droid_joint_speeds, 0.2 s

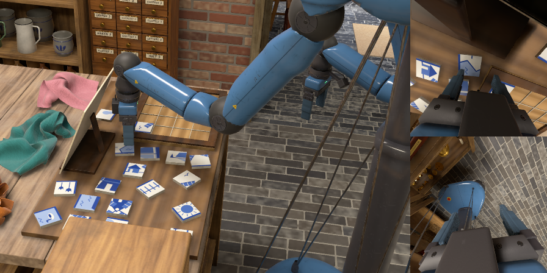R joints 6 -35 140 0 -106 -6, 220 -230 62, 0 0 -100, 0 -100 0, 94. L joints 3 24 79 0 -104 35, 581 244 56, 0 0 -100, 62 -78 1, 65. Torso joints 741. Base. Camera -351 1268 983, 45 -69 -56, -82 -57 5

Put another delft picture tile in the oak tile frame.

[0.01, 0.00, 0.00, 0.00, 0.00, -0.01, 0.00, 0.19, -0.01, -0.04, -0.03, 0.03, 0.08, 0.31, 0.000, 0.000, 0.000, 0.00]
